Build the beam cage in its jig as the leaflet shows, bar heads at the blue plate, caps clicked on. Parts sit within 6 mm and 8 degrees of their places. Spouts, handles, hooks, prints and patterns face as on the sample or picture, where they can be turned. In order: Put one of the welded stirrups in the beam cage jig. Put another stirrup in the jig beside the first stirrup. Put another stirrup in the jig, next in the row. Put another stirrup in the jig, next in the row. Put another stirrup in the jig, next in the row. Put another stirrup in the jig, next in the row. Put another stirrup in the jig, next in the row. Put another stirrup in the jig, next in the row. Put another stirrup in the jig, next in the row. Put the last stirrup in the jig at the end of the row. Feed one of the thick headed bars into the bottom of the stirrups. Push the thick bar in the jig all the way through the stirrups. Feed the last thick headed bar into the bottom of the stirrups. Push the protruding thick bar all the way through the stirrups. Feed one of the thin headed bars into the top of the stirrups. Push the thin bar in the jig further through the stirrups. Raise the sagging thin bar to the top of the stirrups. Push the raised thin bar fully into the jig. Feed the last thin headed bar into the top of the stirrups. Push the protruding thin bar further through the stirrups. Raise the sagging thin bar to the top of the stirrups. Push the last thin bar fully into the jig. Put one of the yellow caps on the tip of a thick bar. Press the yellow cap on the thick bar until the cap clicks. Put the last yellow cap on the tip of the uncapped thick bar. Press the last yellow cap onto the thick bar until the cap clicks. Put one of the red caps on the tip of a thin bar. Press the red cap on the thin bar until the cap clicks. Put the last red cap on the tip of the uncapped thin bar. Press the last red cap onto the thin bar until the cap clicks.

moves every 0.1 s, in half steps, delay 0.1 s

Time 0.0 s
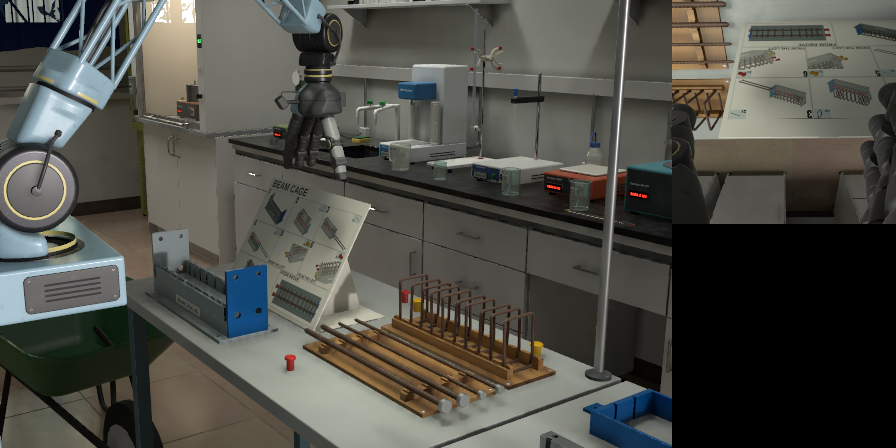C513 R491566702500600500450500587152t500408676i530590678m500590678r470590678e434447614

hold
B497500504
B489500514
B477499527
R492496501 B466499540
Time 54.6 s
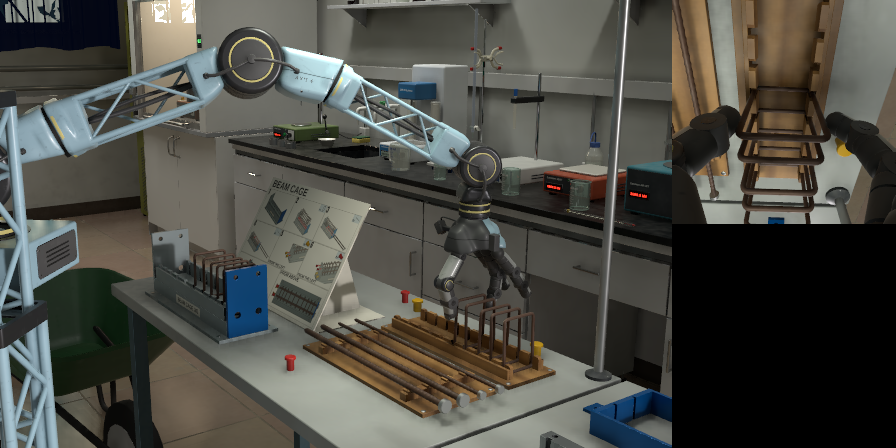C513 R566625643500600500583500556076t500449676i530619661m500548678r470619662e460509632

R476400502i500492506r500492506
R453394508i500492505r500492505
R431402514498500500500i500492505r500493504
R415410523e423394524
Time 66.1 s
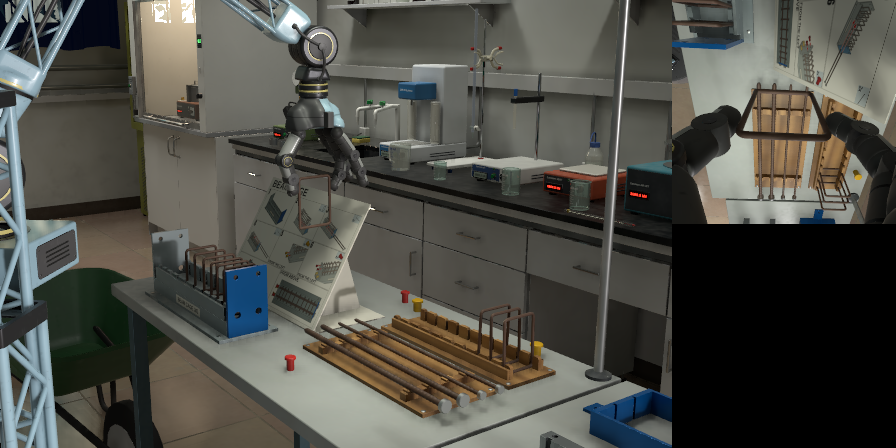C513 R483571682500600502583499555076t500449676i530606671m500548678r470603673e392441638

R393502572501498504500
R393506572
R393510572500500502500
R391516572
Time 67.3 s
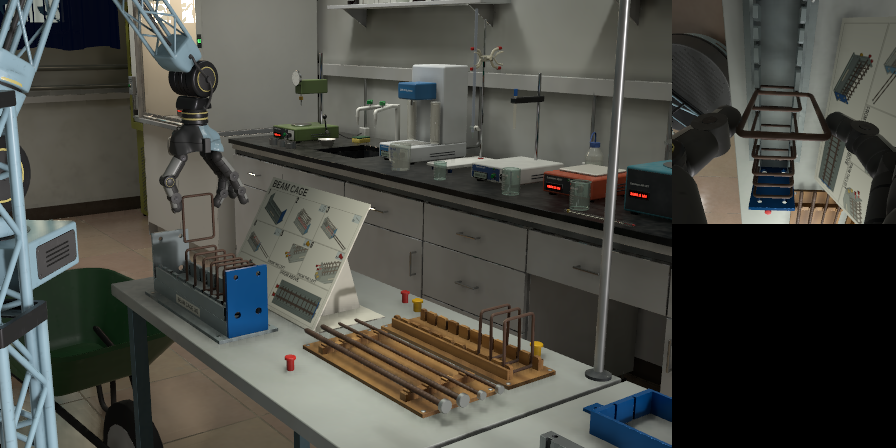C513 R418595723499600503583500556076t500449676i530606671m500548678r470603673e375443656

R494558501
R498532498
hold
hold
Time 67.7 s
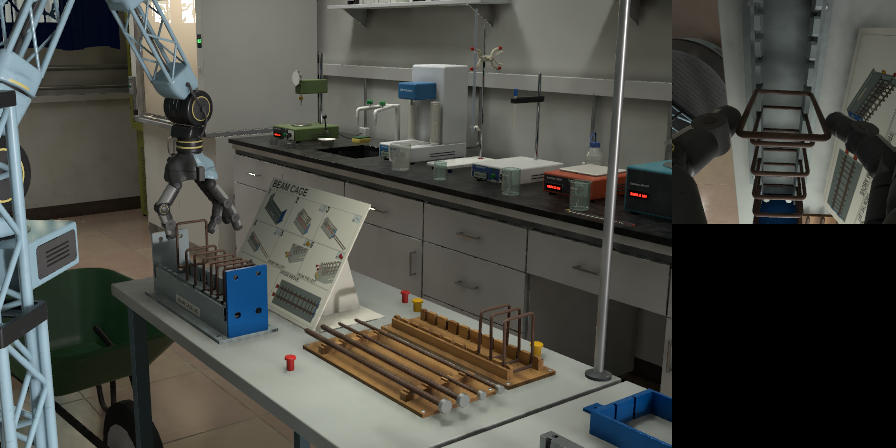C513 R416606724498600503583500555076t500449676i530606671m500548678r470603673e377446661

hold
hold
R502516500502498500500
R502532498t500504500i500501499m500494500r500502499
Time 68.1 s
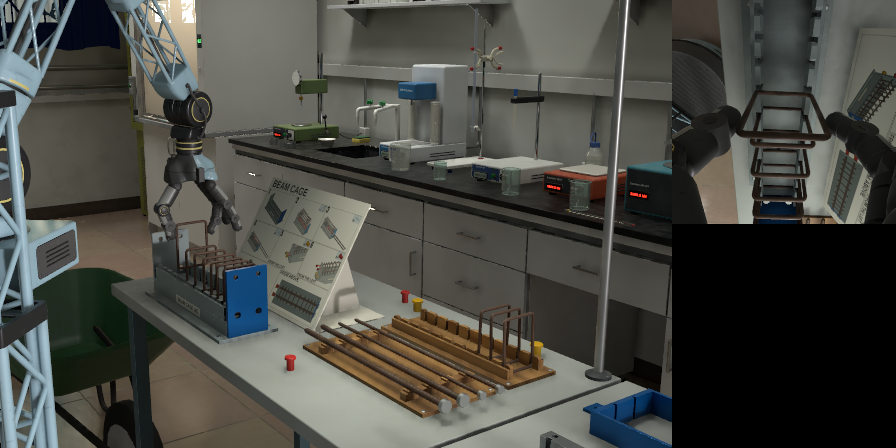C513 R416606723498600504583500556076t500449676i530606671m500548678r470603673e377446660

R502540498502500502500r500503498
R502538498t500503500i500502498m500495500r500504497
R502536498i500502498r500505497
R500532500i500503498
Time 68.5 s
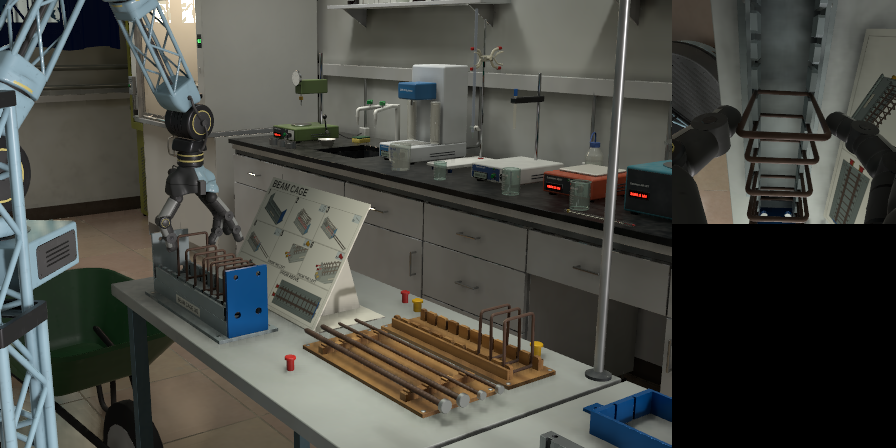C513 R417615723497600505583499556076t500449676i530607670m500549678r470605671e382451665

R498518502i500503498r500504498
Ri500503498r500503498
hold
Ri500502499m500495499r500502499
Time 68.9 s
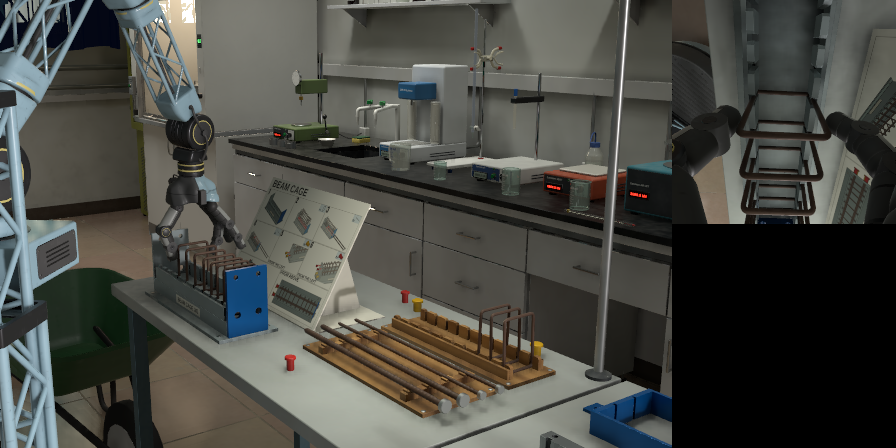C513 R417618723497600505583499556076t500449676i530610668m500549678r470610668e383452667

Rt500502500m500496500
R500500498t500501500i500499500m500499500r500499500
Rt500499500m500501500r500498501
R500500500
R500496500t500499500m500501500
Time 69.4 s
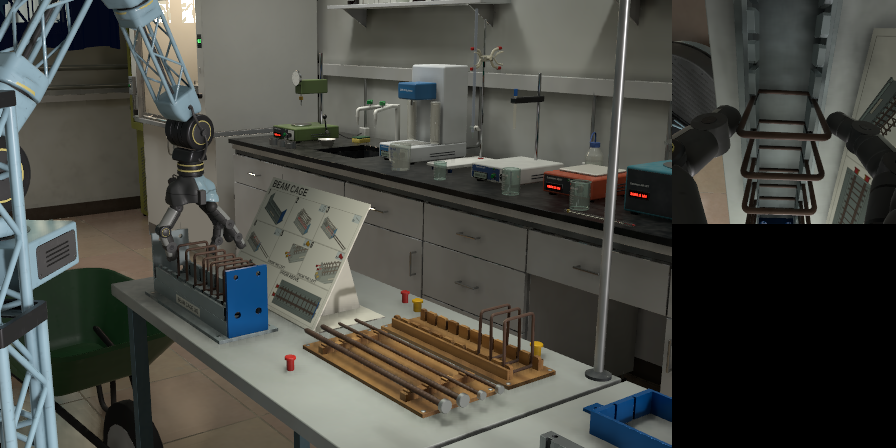C513 R417618723497600505583499556078t500449676i530610668m500550678r470610668e383452667

R500476500t500498500m500501500
R502452498t500496500m500503500
R511424492t500494500i500505497m500505500r500505497
R525408481i500507495r500509493
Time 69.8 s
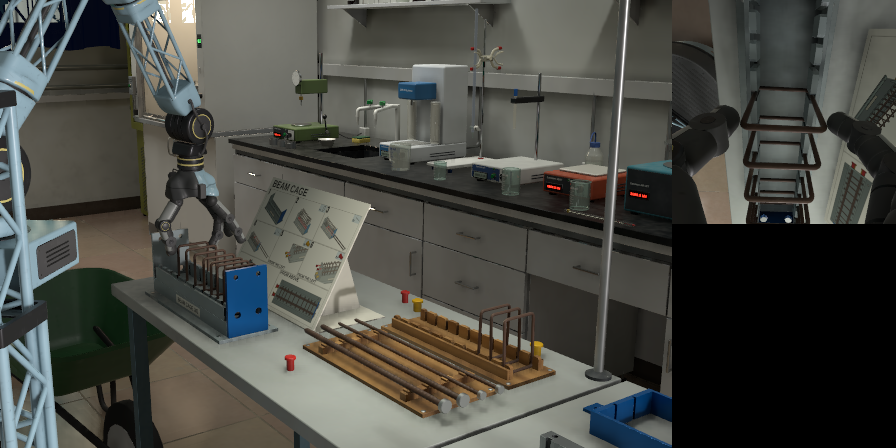C513 R417613723497600505583499556081t500447676i530610667m500551678r470610668e381449664

R553408464t500497500i500508494r500511492
R576418450498500500500i500508495r500509493
R593434441r500506495
R599448438498500498500i500505496
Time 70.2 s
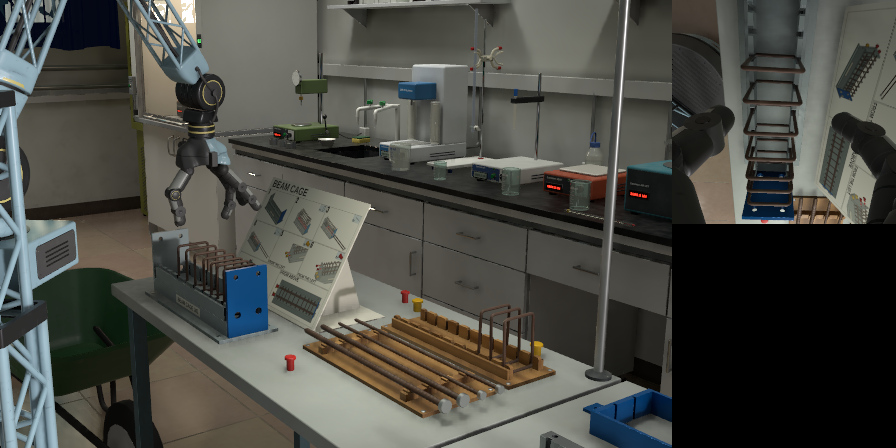C513 R430592714498600505583499556089t500443676i530620660m500555678r470622659e379440647

R604458435i500503497r500502498
R606464432
R608472432498500500500i500505496
R608478432
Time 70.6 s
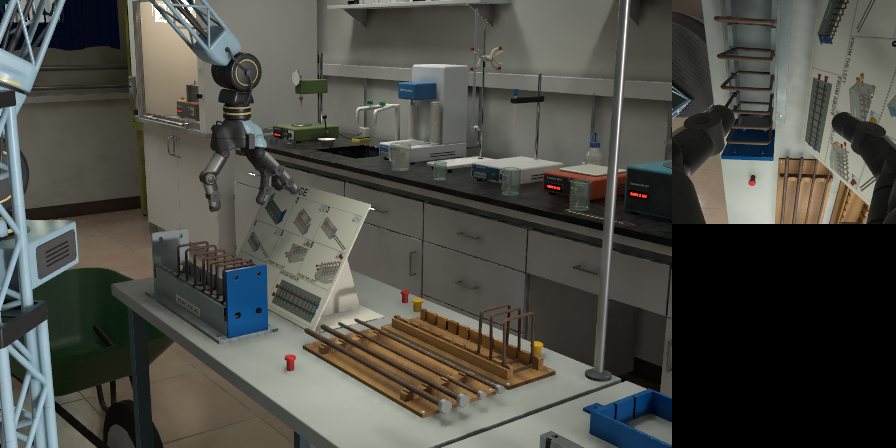C513 R452583700498600505583499556089t500443676i530620661m500555678r470624657e385440641

R610484434498500498500
R610486434
R610492434
R610496434498502498500
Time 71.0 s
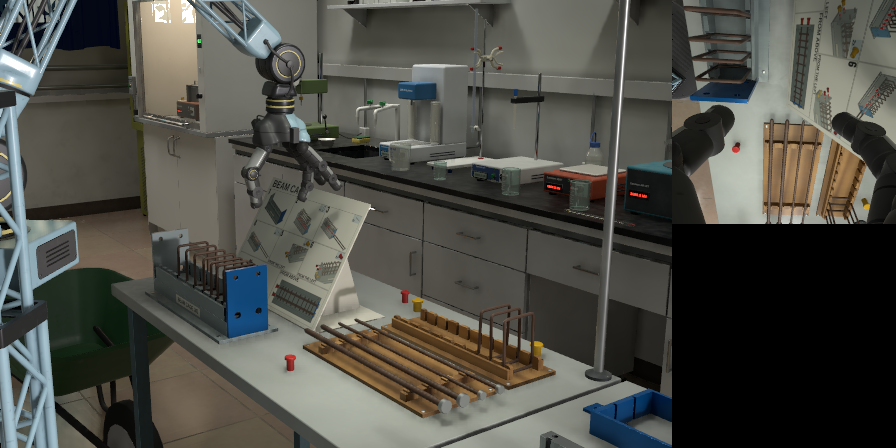C513 R473580687498600504583500556089t500443676i530625657m500555678r470624657e393442639

R610500436e563528489
R610504436
R610508434
R610512434
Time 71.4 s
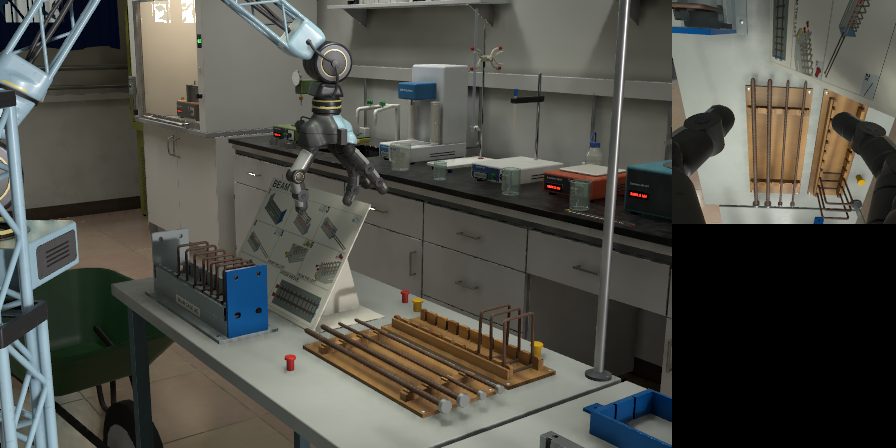C513 R501580671498600503583500556089t500443676i530625657m500555678r470624657e411451636

R608516436498500498500
R610520436
R611526438
R608530436499500496500
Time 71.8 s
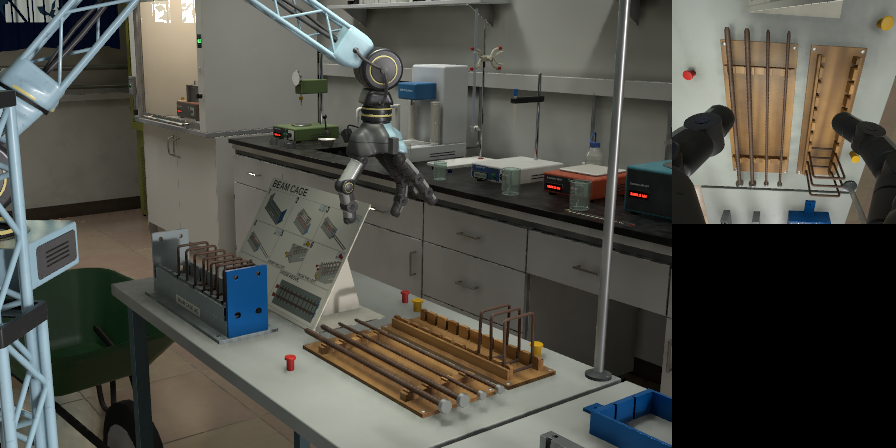C513 R525584657498600501583501556089t500443676i530625657m500555678r470624657e428463634

R606536436
R605540441
R606546443
R602552443
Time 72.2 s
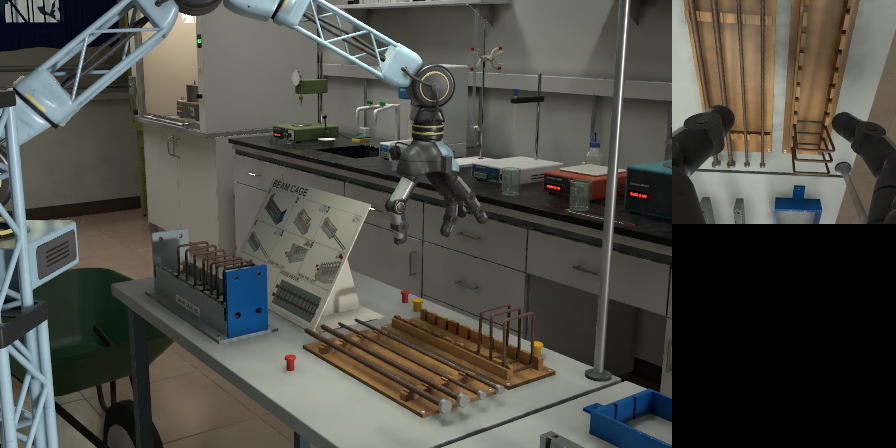C513 R548592644498600501583501556089t500443676i530625657m500555678r470624657e445480629

R594560447
R587566454497502496500e568602451
R573574463e558598451
R559580467
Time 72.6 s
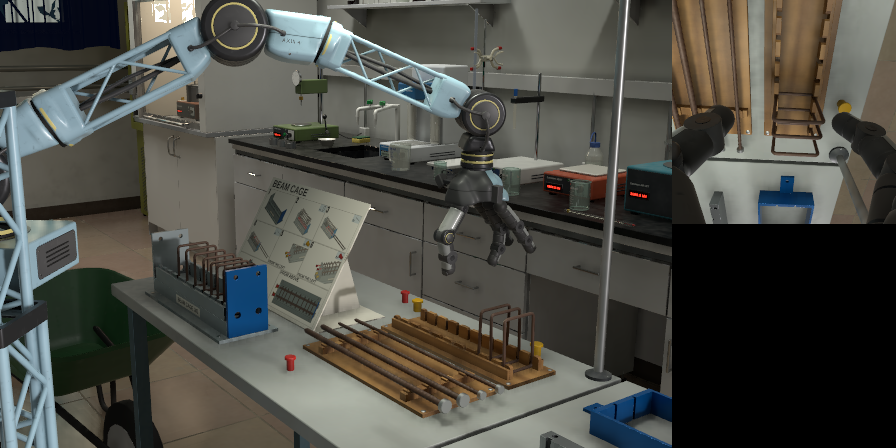C513 R566604634498600500583501556089t500443676i530625656m500555678r470624657e457498623

R534578484
R515572493
R504558499
R500548502
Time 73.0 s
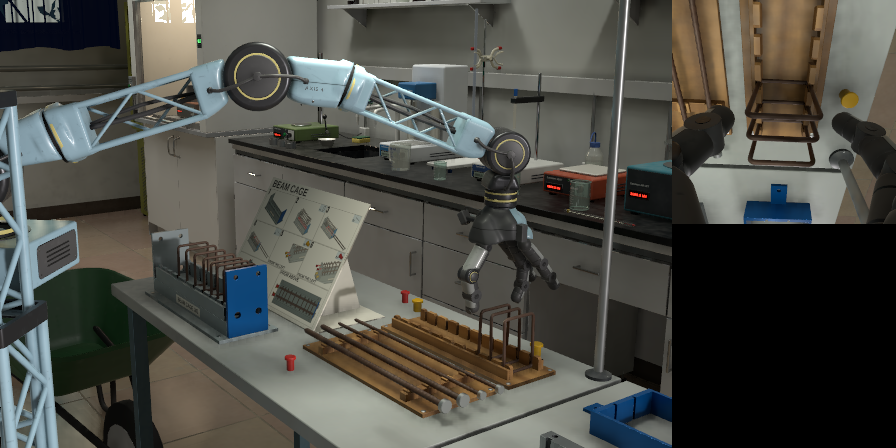C513 R575620629499600500583501555089t500443676i530625656m500555678r470624657e465515618

R500528502
R496510503
hold
hold
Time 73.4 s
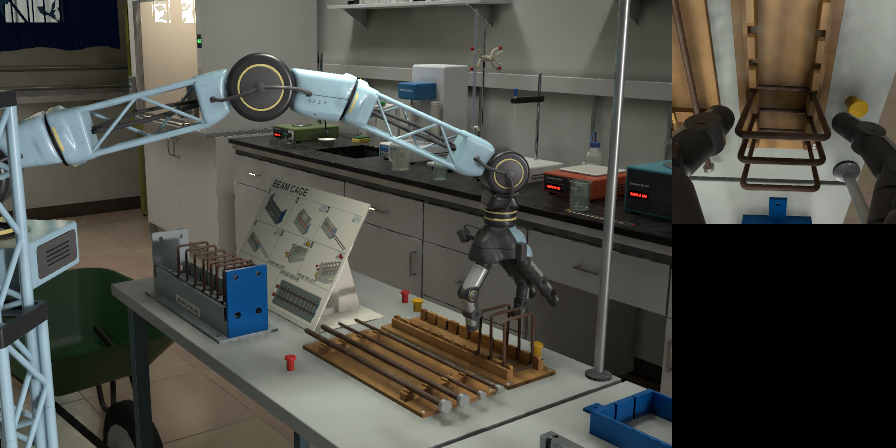C513 R575627629500600500583500555089t500443676i530625656m500555678r470624657e466518619

R500500502m500499500
Rt500504500m500496500
Rt500507500m500492500
Rt500510500m500490500
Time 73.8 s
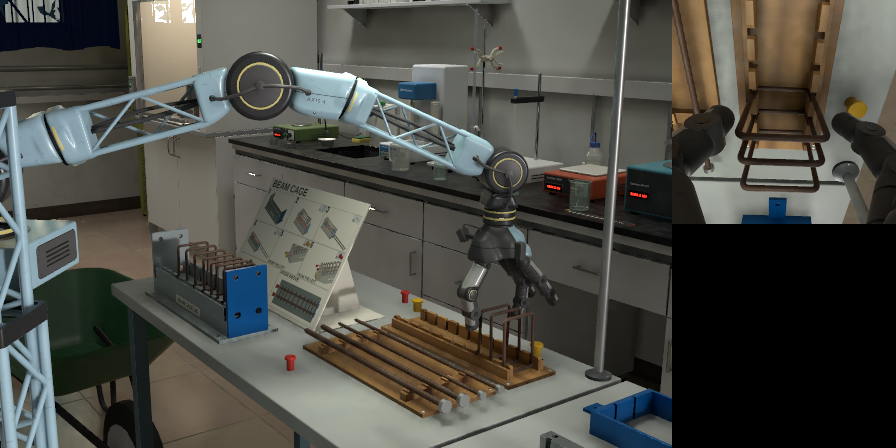C513 R575627629500600500583500555088t500443676i530625656m500554678r470624657e466518619

Rt500511500m500489500
Rt500500499i500499501m500499500
Rt500502499i500496503m500494499r500496504
Ri500493506m500493499r500493506
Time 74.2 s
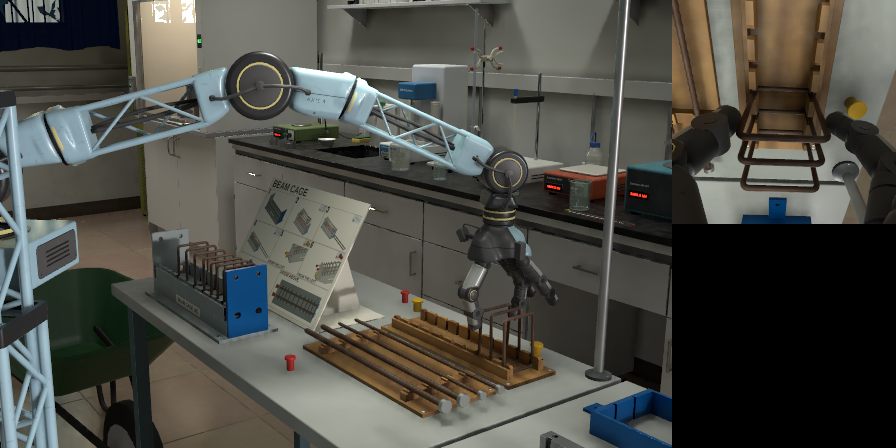C513 R575627629500600500583500555077t500448676i530624658m500548679r470624657e466518619

R500498498t500505500i500493506m500492499r500493506
R500482498i500492506r500492506
R500458500i500492506r500492506
R492428501i500492506r500492506
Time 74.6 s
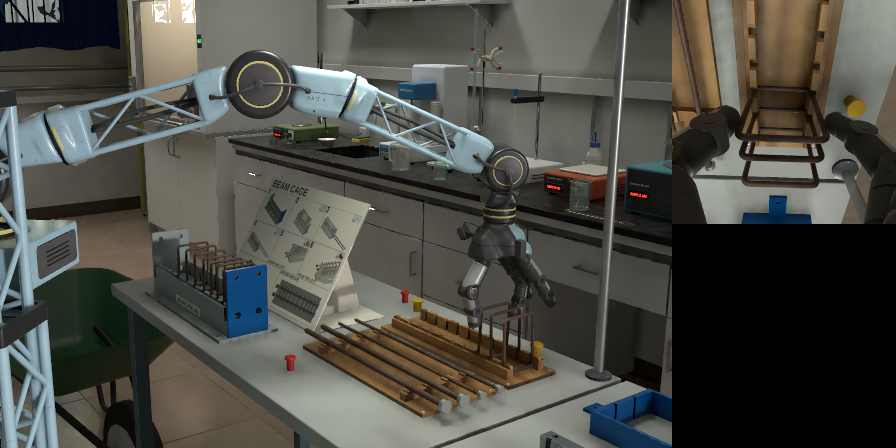C513 R575623629500600500583500555076t500448676i530615665m500547678r470615665e466516619

R482406503i500492505r500493505
R461404509
R444414514e451398521
R429420523i500495502e441394525
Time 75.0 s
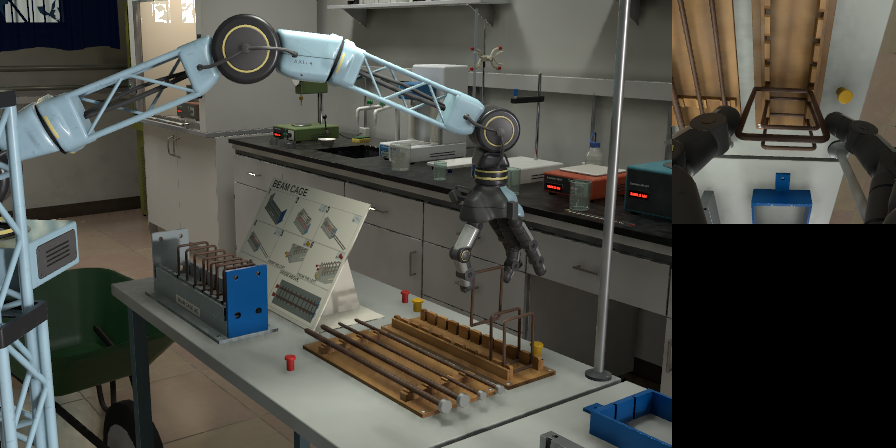C513 R569606630500600500583500555076t500448676i530607670m500547678r470608670e461503619

R418424531
R409430537
R405438547
R400444554498500502500
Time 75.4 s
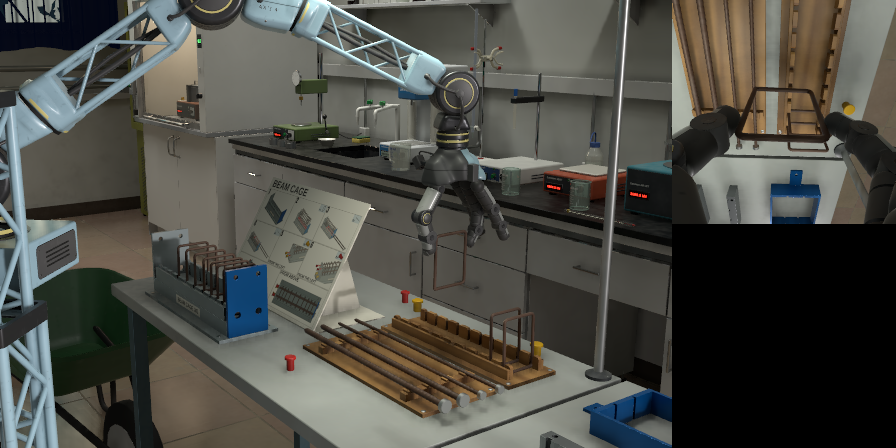C513 R551591637501600500583499555076t500448676i530602672m500547678r470608670e446479624

R397450561
R396456563
R396462565
R398468567498500500500
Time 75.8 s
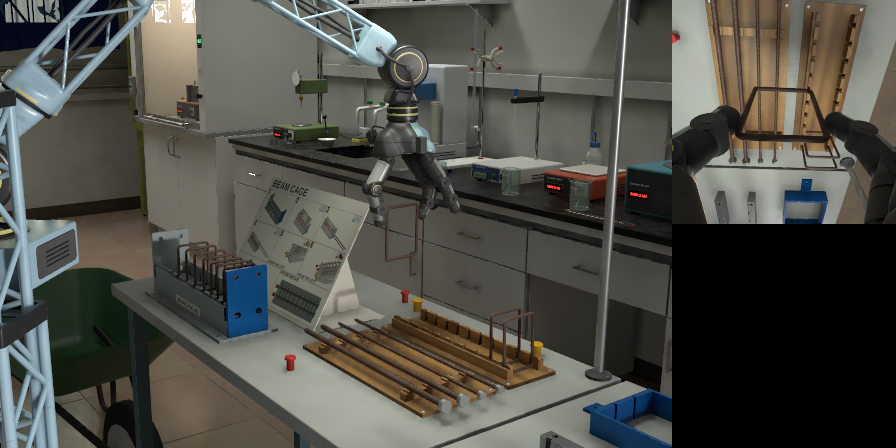C513 R529580650501600500583499555076t500448676i530602672m500547678r470608670e428461629

R399472571
R397476573
R397480573
R397484573
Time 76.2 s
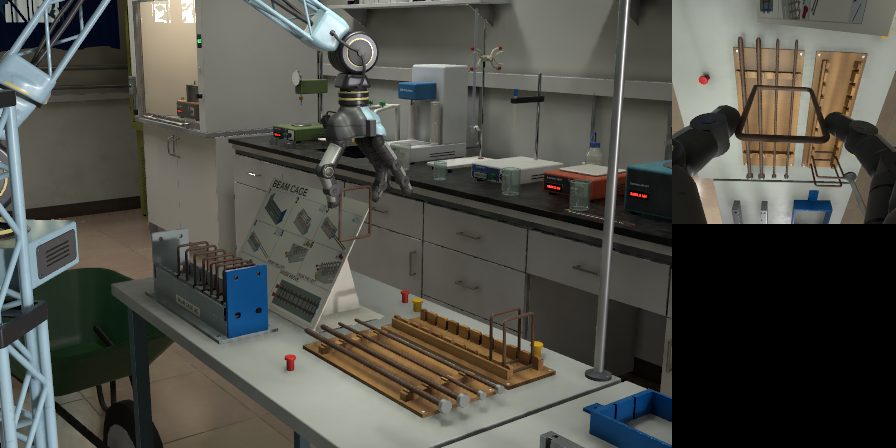C513 R504574667502600499583499555076t500448676i530602672m500547678r470608670e407448634

R398486575
R400490575
R400494575
R400498575
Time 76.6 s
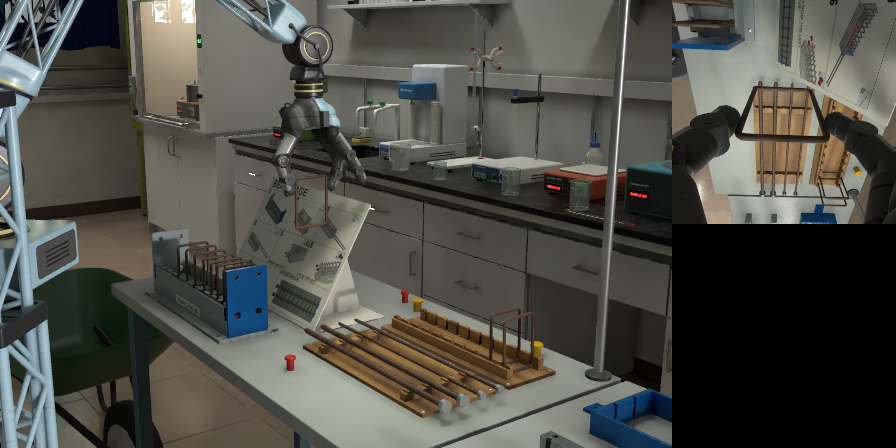C513 R484572681502600499583499555076t500448676i530602672m500547678r470608670e397443636

R400498577
R400502577
R400506579
R402510578
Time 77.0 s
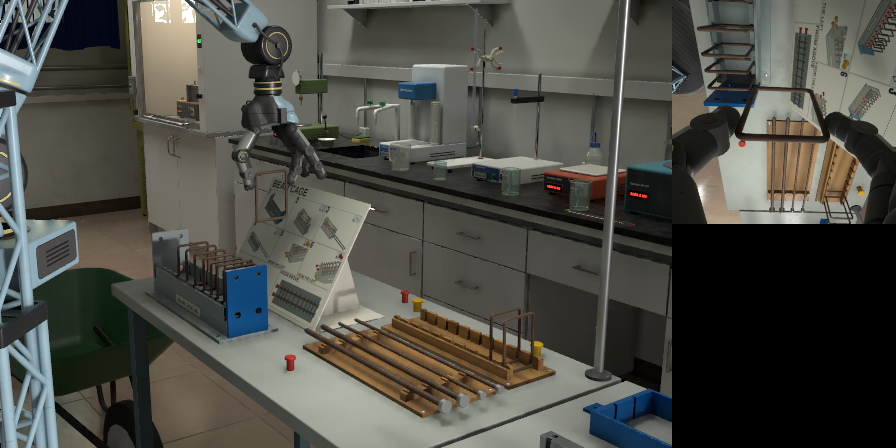C513 R460573700501600499583499555076t500448676i530602672m500547678r470608670e384439639

R402512576498500500500
R402514574
R400520575
R402526574e483506527
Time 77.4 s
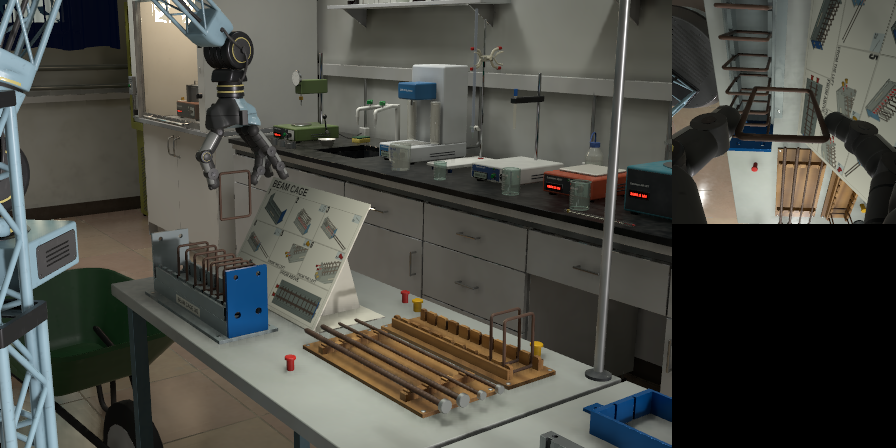C513 R441575715502600498583500555076t500448676i530602672m500547678r470608670e379439643

R403532572
R406544564
R410562551
R425578536
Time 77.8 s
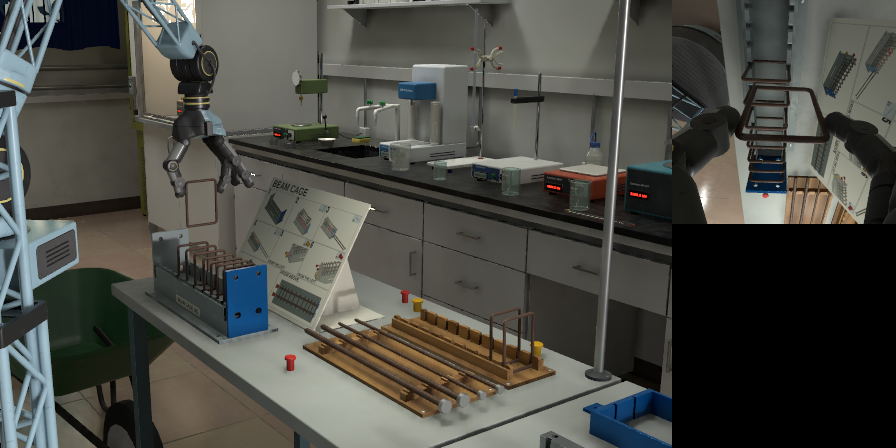C513 R417586730502600497583500555076t500448676i530602672m500547678r470608670e374442654

R455590512
R483586497
R497566492
R499540496
